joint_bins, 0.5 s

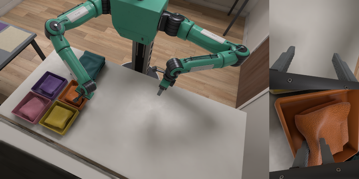R joints 96 16 -124 84 -93 84 -112, 622 -173 39, 0 -48 -88, -1 -88 48, 24. L joints 98 77 -95 131 93 -84 -41, 435 327 204, 8 -10 -99, -99 9 -9, 79. Torso joints 609. Base. Camera 974 341 1049, -47 -17 -86, -40 92 4

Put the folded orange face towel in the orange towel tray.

131 132 132 133 130 125 127 55 128 128 128 128 128 128 128 184 128 128 128 128
